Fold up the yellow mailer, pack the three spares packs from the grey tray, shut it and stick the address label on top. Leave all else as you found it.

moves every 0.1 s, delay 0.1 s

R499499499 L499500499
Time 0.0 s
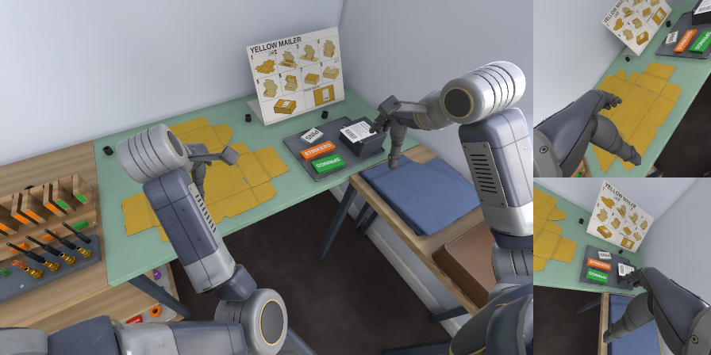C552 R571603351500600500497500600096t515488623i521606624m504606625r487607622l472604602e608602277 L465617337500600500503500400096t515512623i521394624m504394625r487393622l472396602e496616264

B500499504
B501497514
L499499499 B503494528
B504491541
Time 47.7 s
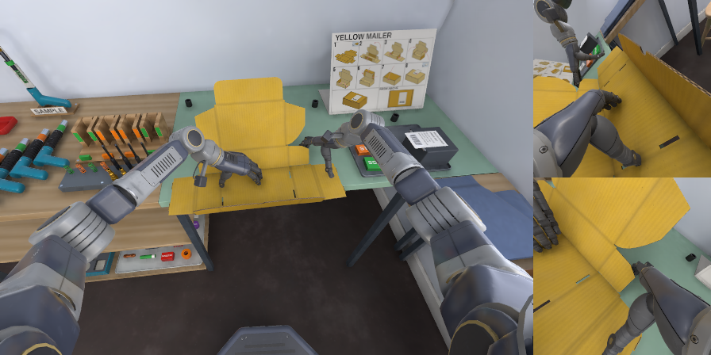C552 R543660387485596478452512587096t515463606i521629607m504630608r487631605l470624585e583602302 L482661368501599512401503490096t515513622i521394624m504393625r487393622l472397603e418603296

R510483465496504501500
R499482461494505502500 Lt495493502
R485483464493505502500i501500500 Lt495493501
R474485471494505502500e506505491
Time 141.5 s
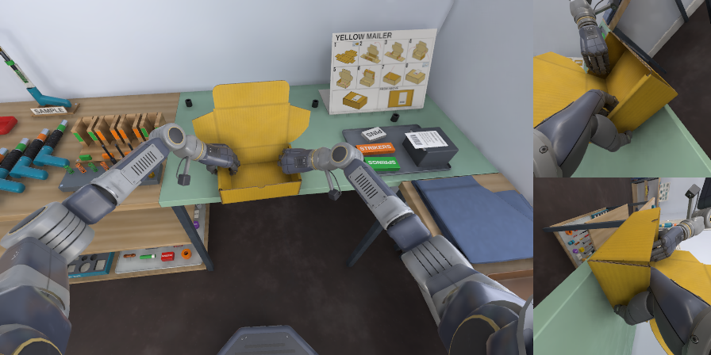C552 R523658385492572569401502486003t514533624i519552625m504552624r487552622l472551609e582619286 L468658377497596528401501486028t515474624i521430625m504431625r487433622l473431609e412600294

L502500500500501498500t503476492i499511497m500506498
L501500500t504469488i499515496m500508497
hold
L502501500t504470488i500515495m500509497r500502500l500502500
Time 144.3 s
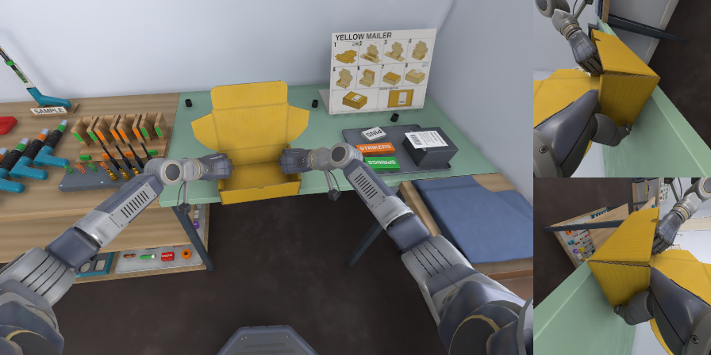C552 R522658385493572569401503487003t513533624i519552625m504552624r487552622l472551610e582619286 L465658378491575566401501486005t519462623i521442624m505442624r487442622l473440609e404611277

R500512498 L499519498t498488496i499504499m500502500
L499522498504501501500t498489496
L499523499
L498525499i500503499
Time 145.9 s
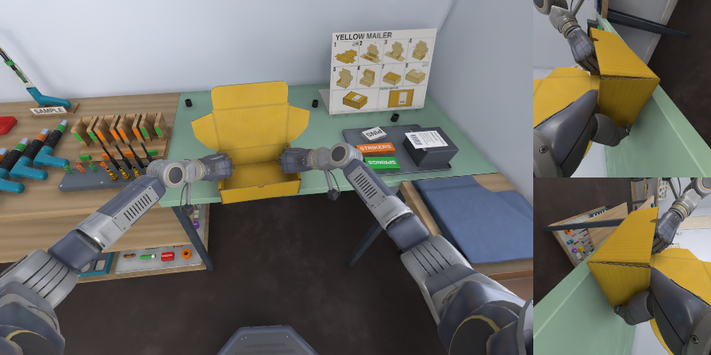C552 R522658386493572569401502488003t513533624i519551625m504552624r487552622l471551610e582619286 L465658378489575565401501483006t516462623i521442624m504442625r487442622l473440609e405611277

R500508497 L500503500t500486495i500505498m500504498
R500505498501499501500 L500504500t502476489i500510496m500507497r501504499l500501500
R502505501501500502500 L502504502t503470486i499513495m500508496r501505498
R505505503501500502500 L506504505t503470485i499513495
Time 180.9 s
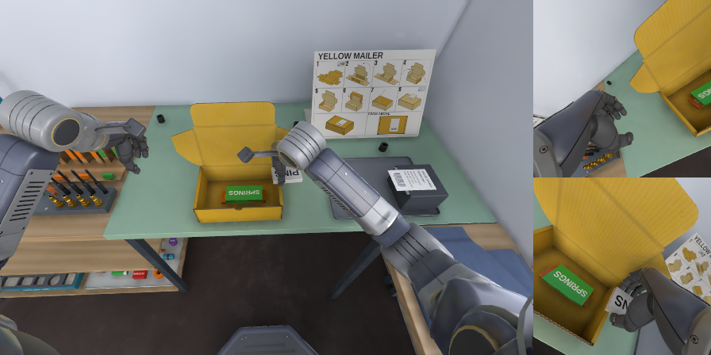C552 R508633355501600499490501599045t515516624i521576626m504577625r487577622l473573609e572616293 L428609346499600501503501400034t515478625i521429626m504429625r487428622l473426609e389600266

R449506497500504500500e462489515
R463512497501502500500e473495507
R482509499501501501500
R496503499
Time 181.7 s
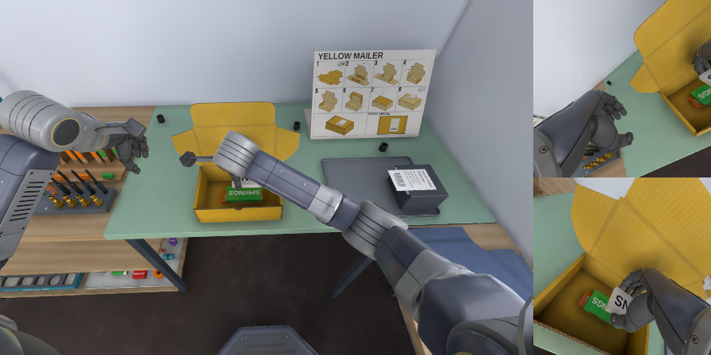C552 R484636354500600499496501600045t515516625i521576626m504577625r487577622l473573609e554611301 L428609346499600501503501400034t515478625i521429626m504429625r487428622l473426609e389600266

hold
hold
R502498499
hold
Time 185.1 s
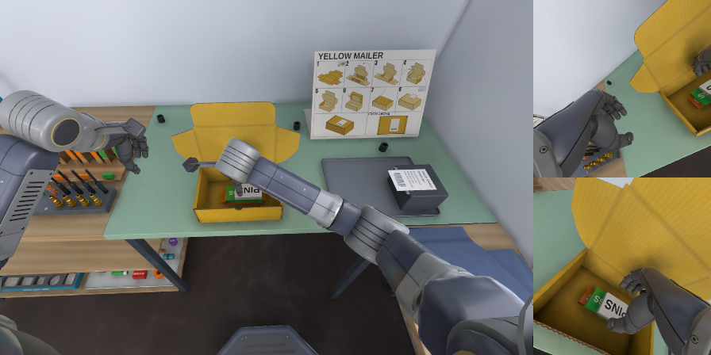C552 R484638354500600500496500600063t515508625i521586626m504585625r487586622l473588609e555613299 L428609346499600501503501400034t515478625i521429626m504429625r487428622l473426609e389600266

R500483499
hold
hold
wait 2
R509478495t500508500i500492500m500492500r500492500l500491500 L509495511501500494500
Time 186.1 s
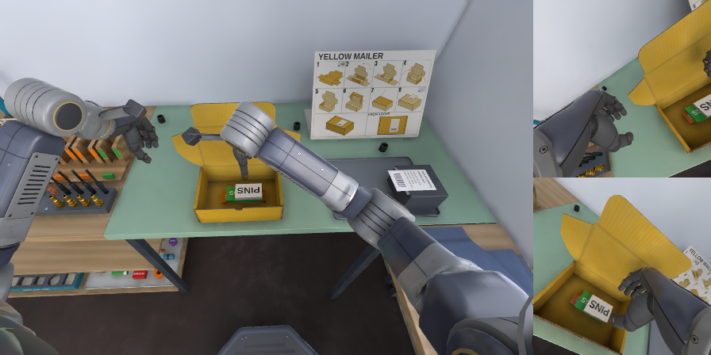C552 R491618353496600500497500600043t515517625i521575626m504574625r487575622l473577609e559607304 L434607354514599501503501400034t515478625i521429626m504429625r487428622l473426609e392600272

R555472524500502519500t500499500i500499500m500499500 L520490526502499486500
R552477528501502518500t500503499i500496499m500497499e531506488 L517494524502500489500
R542484530501502515500t500502500i500499500m500499500 L514499522501500492500
R523496532500501509500t500505499i500497500 L510505520
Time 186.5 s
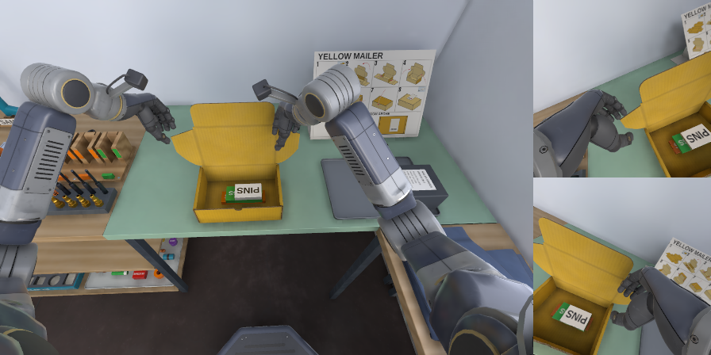C552 R512605363470596501500499600036t515521625i521572625m504571625r487571622l473574609e572610299 L443603365534594503504502400034t515478625i521429626m504429625r487428622l473426609e397600280

R505505531500500504500t500501500i500501500 L507508517501499498500e506497509
R498505519 L503506510
R498502505t500499500i500501500 L501501502500500500500
Rt500499500
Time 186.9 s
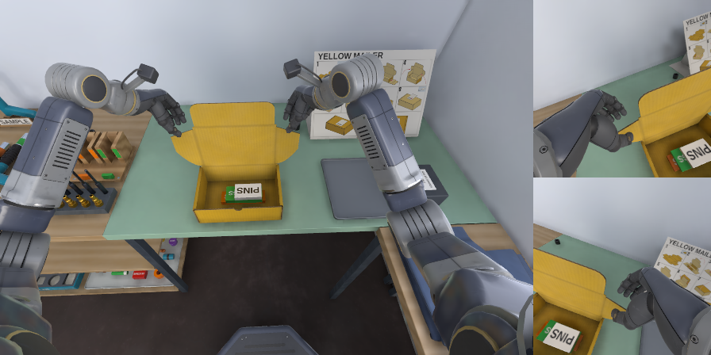C552 R518605375462592501500499600032t515524624i521571625m504571625r487571622l473574609e574608299 L446606373538593503505502400034t515478625i521429626m504429625r487428622l473426609e400599283

hold
hold
hold
hold
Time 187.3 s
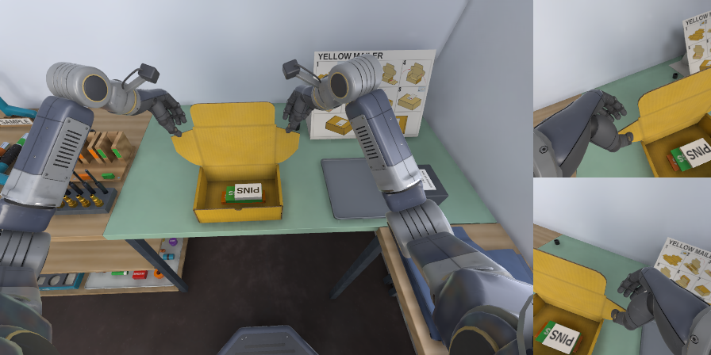C552 R518605375462593501501499600033t515523624i521571625m504571625r487571622l473574609e574608300 L447606373537593503504501400034t515478625i521429626m504429625r487428622l473426609e400599283

hold
hold
R500499498 L501498498
hold
hold
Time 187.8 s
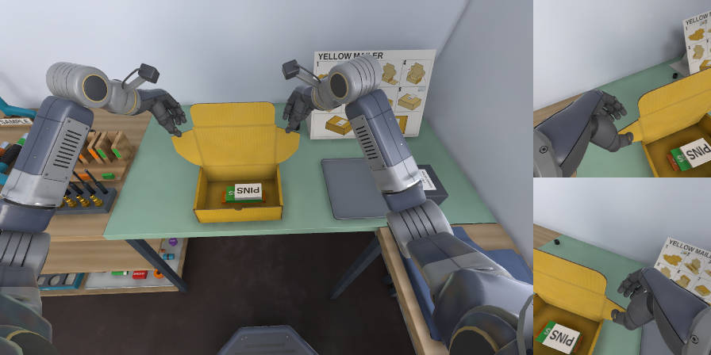C552 R517605375462593501501499600033t515523624i521571625m504571625r487571622l473574609e574608300 L447605373537593503504501400034t515478625i521429626m504429625r487428622l473426609e400599283

hold
R500513499500501500500t500504500i500495500m500495500r500494500l500495500 L501513499t500494500i500507500m500504501r500505500l500505500
R500526499 L501526499501501500500
R501528499t500504500i500495500m500495500r500494500l500495500 L500529499t500494499i500507499m500505500r500505500l500505500
R501523499t500504500i500495500m500495500r500494500l500495500 L500524499500500500500t500495500i500507500m500506500r500505500l500505500
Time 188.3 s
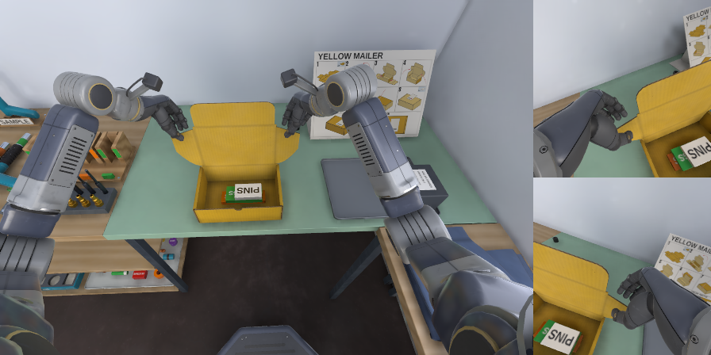C552 R517611375462593501501499600027t515526624i521567625m504567625r487567622l473570609e573612297 L447611373537593503504502400026t515474625i521434626m504432626r487432622l473430609e401602281

R501517499i500495500m500495500r500494500l500495500 L501517499t500496500i500506500m500506500r500505500l500505500
R501512499t500503500i500495500m500495500r500494500l500495500 L501511499t500497500i500506500m500506500r500506500l500505500
Rt500504500i500495500m500495500r500494500l500495500 L500505499t500495500i500507500m500506500r500506500l500505500
R501501499i500495500m500495500r500494500l500495500 Li500506500m500506500r500506500l500505500
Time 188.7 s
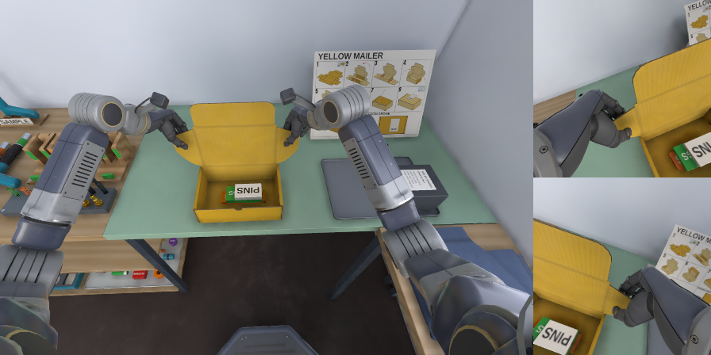C552 R517619375462593502501499600017t515529624i521562625m504561625r487560622l473564609e573616293 L447620373538593503504502400013t516469625i521442626m504439626r487438622l473436609e402607279

Rt500504500i500494500m500495500r500494500l500495500 Lt499495500i500506500m500506500r500506500l500505500
R500499498501502500500t500504500i500494500m500495500r500495500l500495500 L501499498500498500500t499495500m500506499r500506500l500505500
R500500491502511500500t499504500i500494500m500494500l500495500 L502500491502488500500t500495500m500505499r500505500l500505500
R499501483503520501500t499504500l500495500e495513487 L503501482504478499500t500498499i499504498m500501499r500507500l500508500e504518483
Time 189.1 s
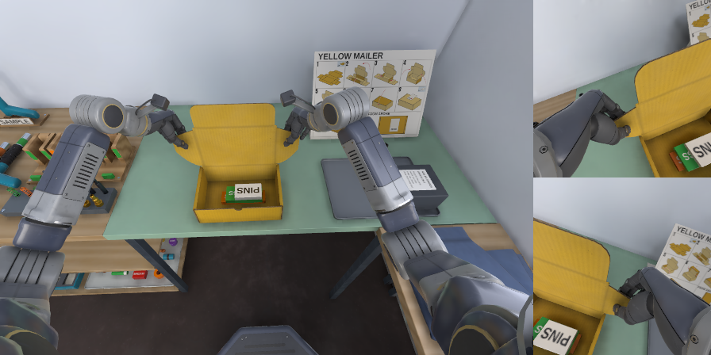C552 R517620375462593503503498600006t516534624i521555626m504555626r487552622l473558609e573616292 L447620373537593503505502400002t515463625i521447626m504446626r487446622l473442609e402607278

R499501479504524502500t500505500 L504501478504473499500t501494497i499506498m500501499r500502499l500507500
R498502480505525502500t501504499i500497499m500499499r500497499l500494500 L505502479504472499500t502489496i499506498m500501499r501504498
R496502483504524502500t502508497i499496498m501498498 L506502483504473498500t502486495m500502499r501505498
R495503486502523502500t502511496i499494498m501496498r501494498 L508503487503476497500r501505498
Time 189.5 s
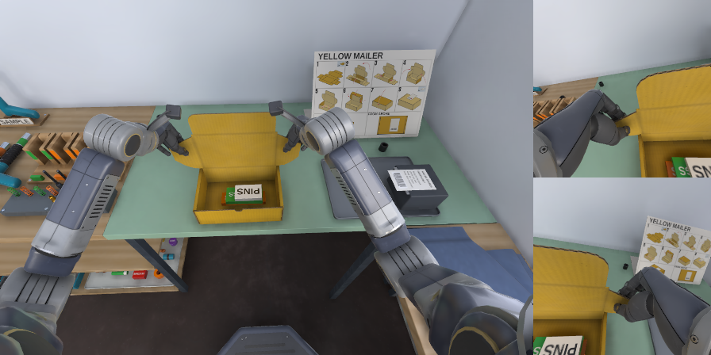C552 R517620369464591521536493593001t514536625i521551626m504552626r487553623l472552610e569623286 L447620366534591523541507409000t514464624i521450625m504448625r487447623l472450609e406616271

R494503487502522502500 L509503488502477497500t503487496i500505498e516509503
R493504486502523503500i500493497 L510504487502477498500r501505498e516507506
R490506485502523503500t502510497i500492497m500496498 L512505486503477498500i500507497m500503499r501504498e518508506
R487507484503521503500 L515506486504479497500e519508506
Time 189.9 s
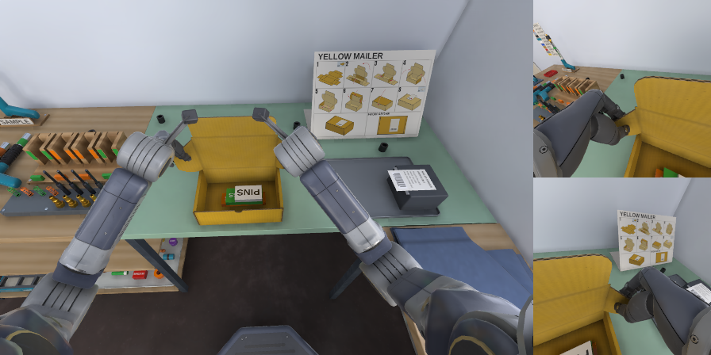C552 R516621364471589536566491575000t515537624i521551626m504552625r487551622l473549609e562625285 L449621361526589538571509430000t514462624i521449626m504448625r487448622l473451609e413621271

R486506488503512502500 L517506490503487498500
R485505492502503501500 L516505494502496499500
R485505494502499500500 L516505496503502499500t500491497m501502499
R486507494503497501500t498508497m500500501 L516507496504504500500
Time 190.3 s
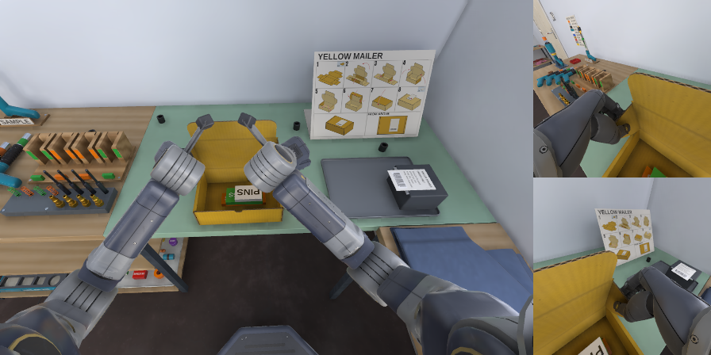C552 R512622360477585546580490559000t518539624i522555627m504549624r488548621l473549609e557626285 L453623357519586548585510448000t517461624i522445627m504449624r488452621l473451609e419624272

R489512491506496501500t496507497m500499500 L512511493506504500500t497493498i498514496
R492516488510495500500 L509516489509504500500
R493519487511495500500t497509497i498485495m500499499e511517467 L508519488511504500500e512521452
R493519487511495501500 L507519489511504500500e517518448
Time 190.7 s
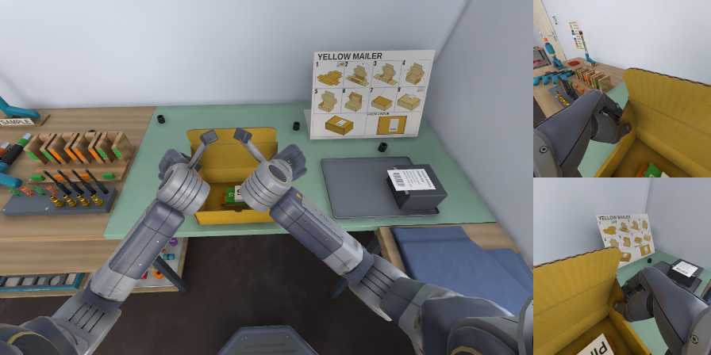C552 R510625357476579556580484558000t520539624i522558628m504548624r488548621l473549609e558630279 L455625355520580557584517448000t519461624i522442628m505450624r488452621l473451609e421630263

R494519491510495501500 L506518492510504500500t495493497e514512453
R495517493509495500500 L507515495510505501500e501503465
R495516494509496499500 L507515495510505501500
R496518492512495500500 L506517493512505501500
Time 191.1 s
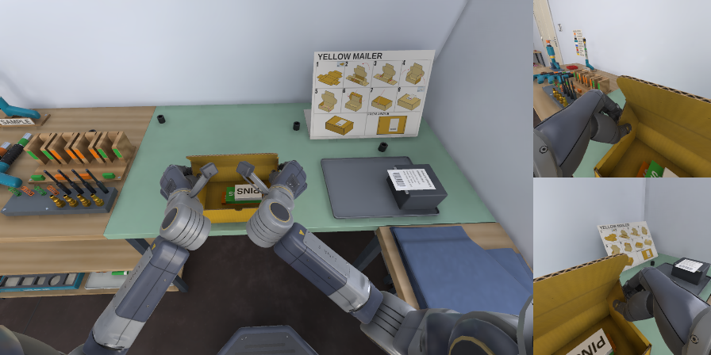C552 R510630353473569568578474557000t520540623i521559628m504548624r488548621l473549609e561636263 L455630351520569570582527450000t518462624i521442628m505450624r488452621l473451609e425634243

R497521491514494500500 L506520491514506501500t494492497
R495516492510495499500 L506516492509505501500
L507509496503504500500
R494504499
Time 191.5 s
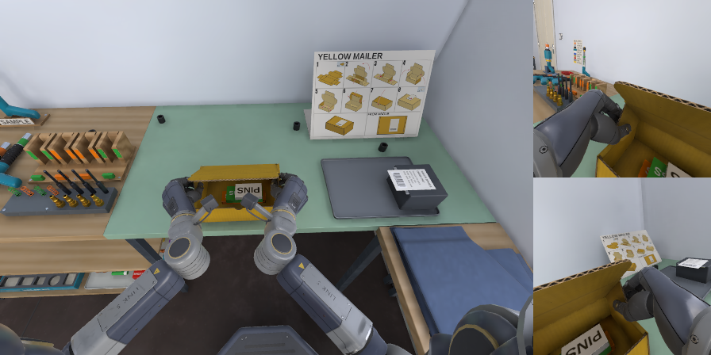C552 R511635350471556578576463554000t519540623i520560628m504548624r488548621l473549609e558638242 L455635348522555580580537452001t517462624i521442628m505450624r488452621l473451609e413629238

hold
R494503499t497507498
hold
Lt495494498i499513496
Lt498497499i500506499
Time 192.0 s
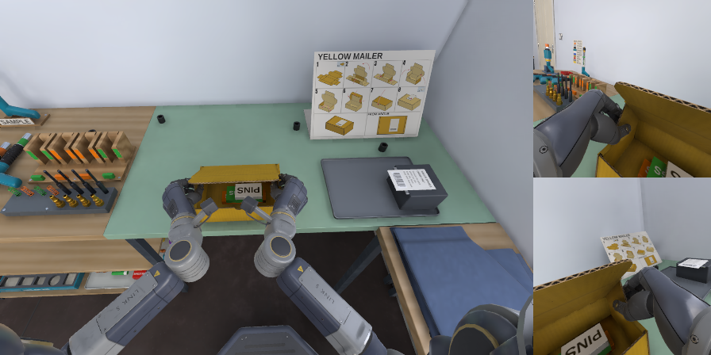C552 R511636350472555578576463554000t519540624i520560628m504548624r488548621l473549609e558638241 L455636348523555581580537453001t517462624i521442628m505450624r488452621l473451609e412629237

Lt500501500i500499500m500499500r500499500
Lt500502500i500499500m500498500r500498500l500498500
Lt500504500i500499500m500496500r500496500l500496500
Lt500504500i500500499m500495500r500495500l499495500
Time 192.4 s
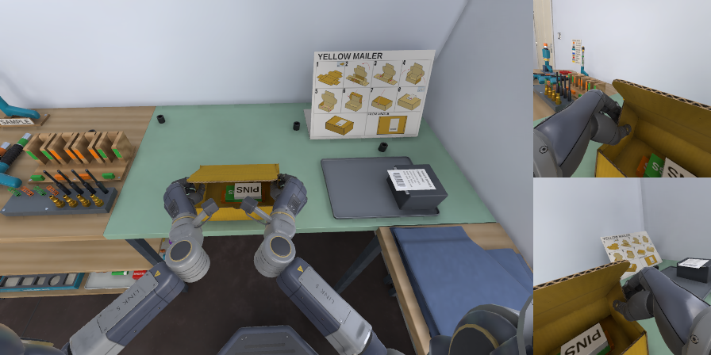C552 R510636350471555578576463554000t519540624i521559628m504549624r488548621l473549609e558638241 L456636348523555580579537452006t517463624i521436629m505449624r488450621l473450609e412629237

Lt499510500i499493498m500488501r500490500l499485500
Lt499517500i499487496m500481501r500480501l500478500
Lt499523500i500481494m500479501r500477501l500475500
R496503499499498500500 Lt499526500i500474494m500479501r500476501l500476500
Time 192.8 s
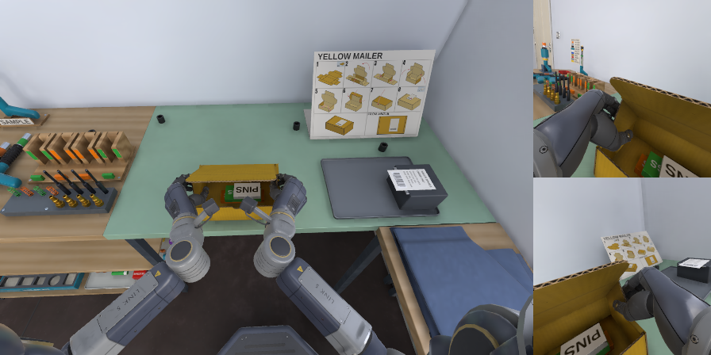C552 R510636350471555578575463554000t519540624i521559628m504549624r488548621l473549609e558638241 L457636348524555580579537451034t516477624i520425626m504432625r488434621l472430610e412629237

Lt499522500i501477498m500478501r500476500l499477497
Li500491502m500481500r500481500l501486496
Ll501493497
hold
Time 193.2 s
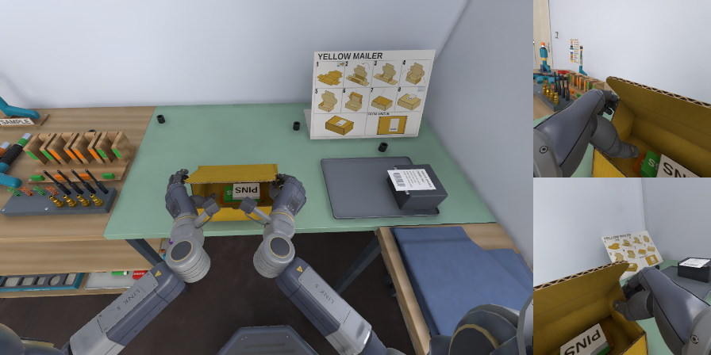C552 R510636350471555578575463554000t519540624i521559628m504549624r488548621l473549609e558638241 L457637348524555580579537450083t515502624i521402624m504406626r488406622l472406607e412629238

Li500501501
hold
Rt496508497
L500498492
L501495483
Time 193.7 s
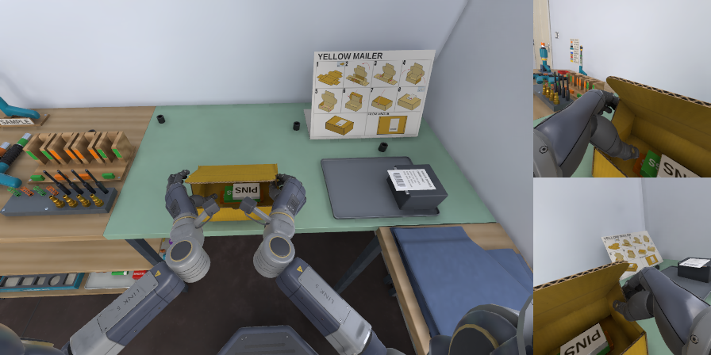C552 R510636350471555578575463554000t519540624i521559628m504549624r488548621l473549609e558638241 L457637347524556580579537450085t515503624i520403625m504404625r488404622l473404607e412628237

L500494475e477486502
L498494472e471481506
L491493475495500503500e471478507
L482492481488500508500e476479503
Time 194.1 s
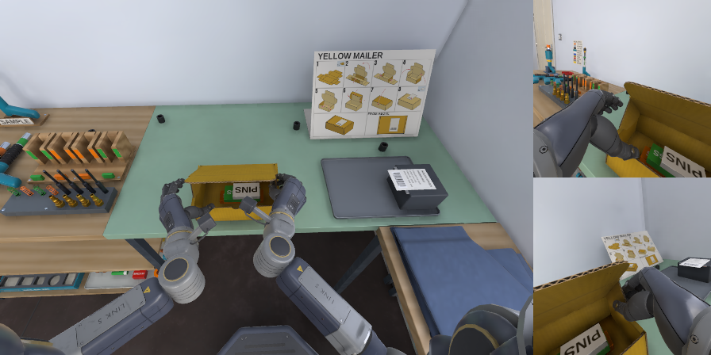C552 R510636350470555578575463554000t519539624i521559628m504548624r488548621l473549609e558638241 L456634337524556579578537450085t515503624i520403625m504404625r488404622l473404607e403622238

L473492488482501512500e482481501
L467491495477502515500e484484503
L469488504476507515500e482481512
L474484514476514514500e484481517
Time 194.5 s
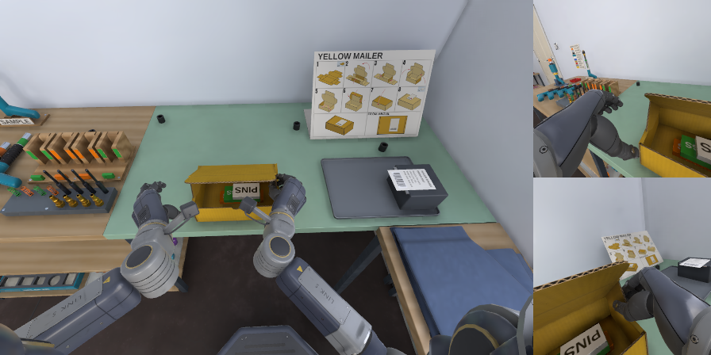C552 R510636350470555578575463554000t519539624i521559628m504548624r488548621l473549609e558638241 L443631333512580559570535438085t515503624i520404625m504404625r488404622l473404607e394614239

L481481522477520511500e490485522
L487480528479524508500e492486530
L492480531479527508500e492482540
L498482534478531508500e492468552
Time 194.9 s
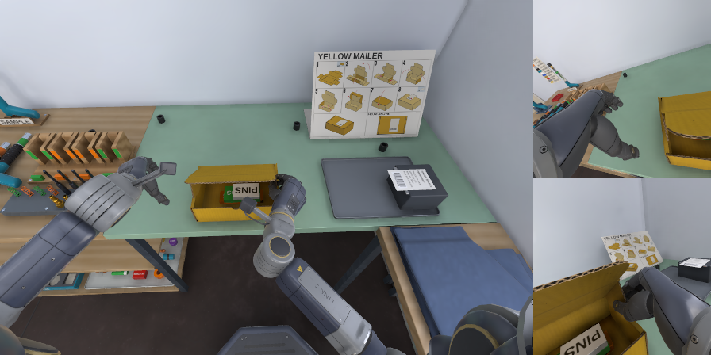C552 R510636350470555578575463554000t519539624i521559628m504548624r488548621l473549609e558638241 L435624342511596525541518410085t515503624i520404625m504404625r488404622l473404607e389606249

L507486536478533509500
L518492535479534511500
L528499533480535512500
L535505531482535512500
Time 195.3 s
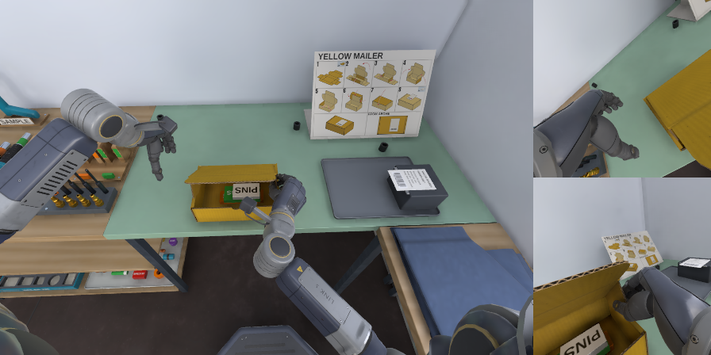C552 R510636350471555578575463554000t519539624i521559628m504548624r488548621l473549609e558638241 L439620356498599488491488401085t515503624i520404625m504404625r488404622l473404607e388589275

L538509529483535513500
L538511527483533513500
L536511526484531512500
L534512522486528510500
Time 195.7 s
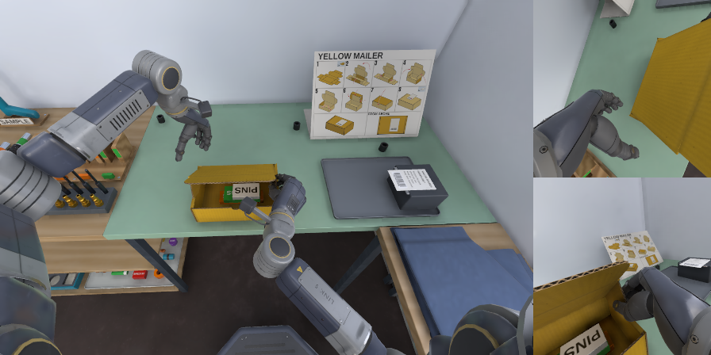C552 R510636350470555578575463554000t519539624i521559628m504548624r488548621l473549609e558638241 L454623368468590470450457425085t515503624i520404625m504404625r488404622l473404607e407577301

L532513518488524509500
L529518511492517507500
L526525502497509503500
L517527496500503501500e515509501
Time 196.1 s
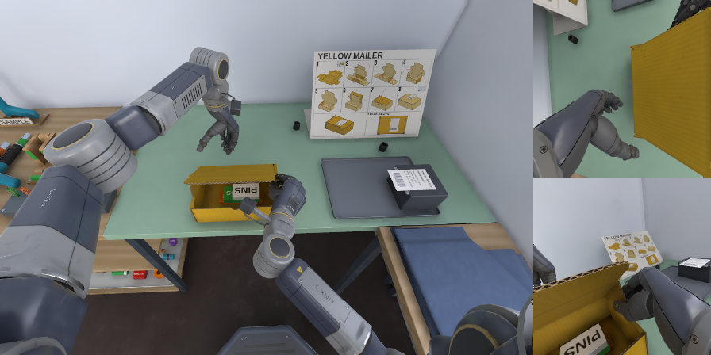C552 R509636349470555578575463555000t519539624i521558628m504548624r488548621l473549609e557638240 L467630375449580469436440452085t515503624i520404625m504404625r488404622l473404607e436573313

L506523493
L501516491
L500511489500500500500
L500506492
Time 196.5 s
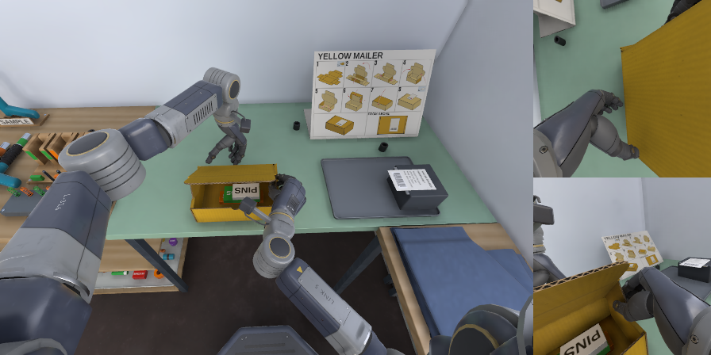C552 R510636349470555578575463555000t519539624i521558628m504548624r488548621l473549609e558638240 L471639372448580470436440452085t515503624i520404625m504404625r488404622l473404607e438577313

hold
hold
Ri500487496 Li501500500
Rt498504498i500494498 L498499498
Rt500499500i499500500 L496499498
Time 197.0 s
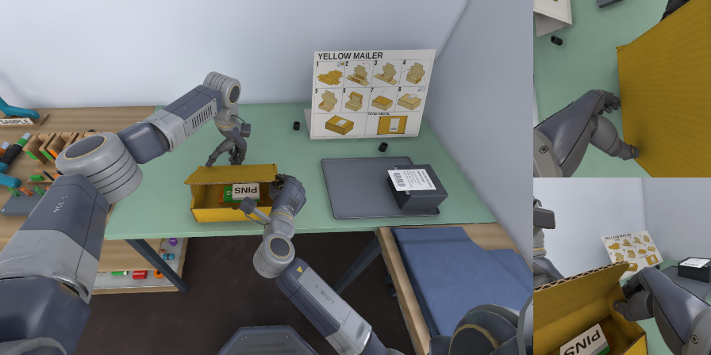C552 R509636349470555578575463555000t519539624i521558628m504548624r488548621l473549609e558638240 L471641371448580470436440452085t515503624i521403625m504404625r488404622l473404607e436578312

Rt500498500i499502500m500502500r500502500l500502500 L495500498
R499502498t499497500i499502500m500504500r500504500l500504500 L495500498500501500500
R500499490t499496500i500505500m500505500r500505500l499505500 Li500501501
R501495481t498491500i500507498m500512501r500509500l498512501 Li500502501
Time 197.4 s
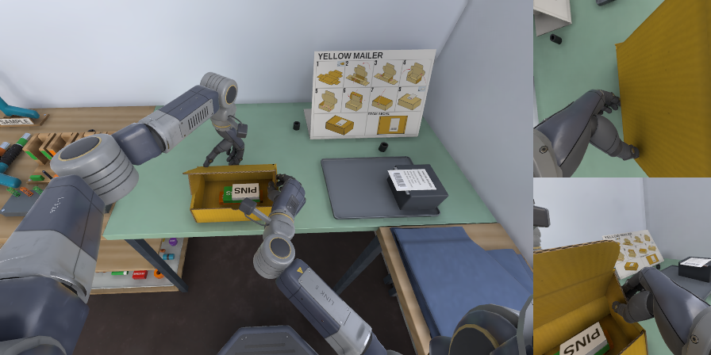C552 R509636349470556577575463556005t519536624i520562628m504551624r488550621l473551609e557638240 L469641370447580470436440453085t515503624i521403625m504404625r488404622l473404607e435578312

R502494474t498485501i500513497m500515501r500520501l499517500
R503493471500499499500t497489501i500509498m500513501r500517501l501517500 Lt500499500
R501488467501497492500t498494500i501504499m500510500r500512500 L499499499
R498483465501494484500t498499500i501499500m500506501l501506499 Li500502500
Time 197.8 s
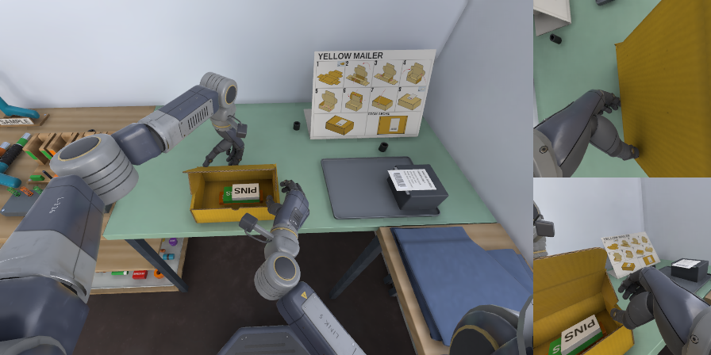C552 R510633337470557577573462557032t516523625i520573625m504567625r488569622l472570610e552636224 L469641370447579470436440453084t515503624i521403626m504404625r488404622l473404607e435578312

R495478464501490477500i500498500e501486466 L500499499t501500500
R492475465501488472500l500501500e505487471
R487473470500487474500i500499500
R481473477499486479500
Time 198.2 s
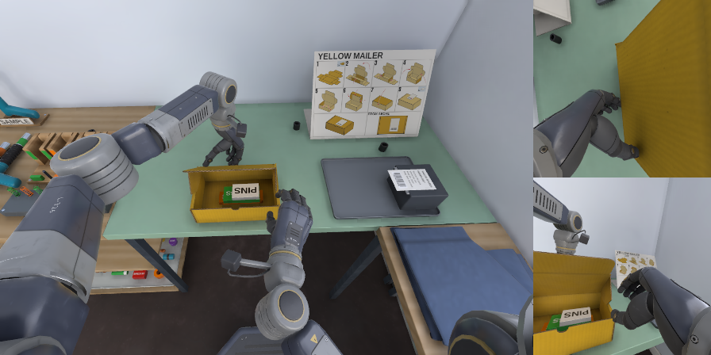C552 R507624322481565573545440566034t515523625i521571625m504571626r488572621l473574609e553630209 L468640371447579470436440453084t515503624i521404626m504404625r488404622l473404607e435578312

R474472486497484484500 Li501500499
R469471494495484489500
R471475498495486493500e486516543
R476482499496488495500e481508528
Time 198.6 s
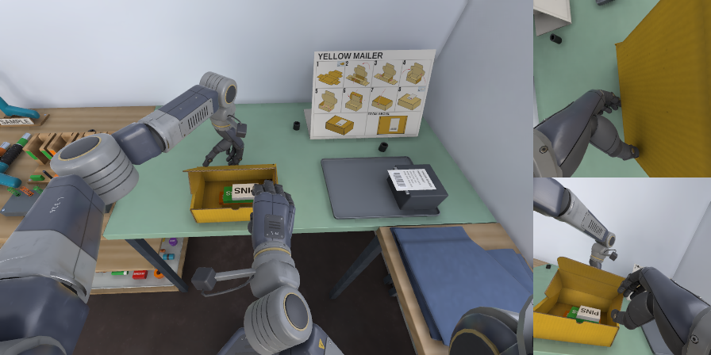C552 R496612317479573565516437576033t515523625i521571625m504571626r488572621l473573609e552633216 L468640371447579470436440453084t515503624i521404625m504404625r488404622l473404607e435578312

R479485498496490496500e468498502
R478485502497491497500e454489488 Li500499501
R475484510498492498500e450487495
R475487518499495499500e456490511
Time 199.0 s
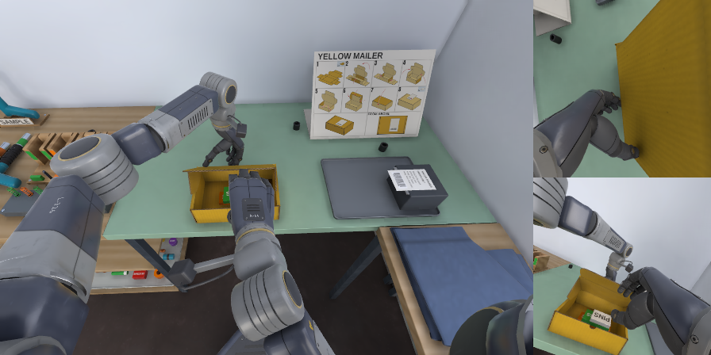C552 R485605318475578557501441581033t515523625i521571625m504571626r488572621l473573609e538632219 L468640371447579470436440453084t515503624i521403625m504404625r488404622l473404607e435578312

R478492525500498499500e463491515
R485496522 Li500501500
R493498511
R499499501
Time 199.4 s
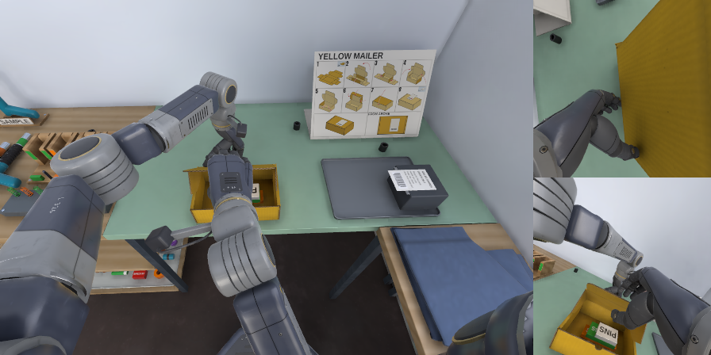C552 R477602327474579555497442582033t515523625i521571625m504571626r488572621l473573609e521627223 L469641370447579470436440453084t515503624i521404626m504404625r488404622l473404607e435578312

hold
hold
hold
hold
R501503509500499500500
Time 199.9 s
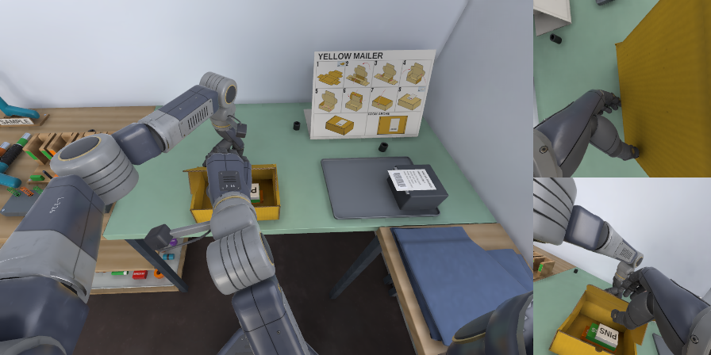C552 R477602327474579556497442581033t515523625i521571625m504571626r488572621l473573609e520627224 L469641371447579470436440453084t515503624i521404625m504404625r488404622l473404607e435578312

R501506519 L500498499499500501500
R501512520 L500498499t501499501
R500518512 L500498499499500501500
R501520496e523512501 L500498498
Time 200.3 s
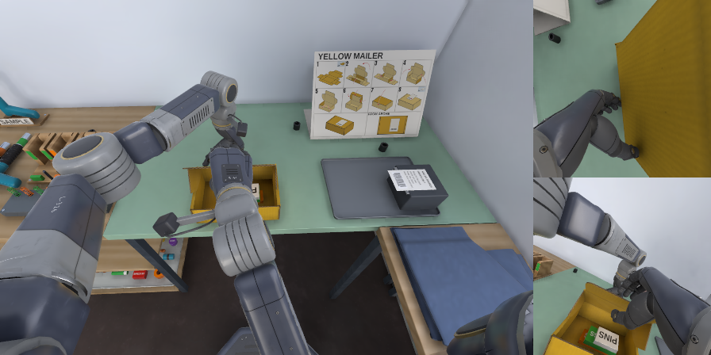C552 R477605333474579555496442581033t515523625i521571625m504571626r488572621l473573609e518627226 L469640370447579469436439454084t515503624i521404625m504404625r488404622l473404607e436578312

R503521482e535515496 L500499497502499499500
R503523476499500500500e539515495 L500500496505496495500t500499500i500502500m500501500
R502525475498500500500m500499499e540513499 L500501495506494492500t500494500i500504500m500502500
R501527478497500500500r500499500 L500501495507494492500t500490501i500506501m500504500
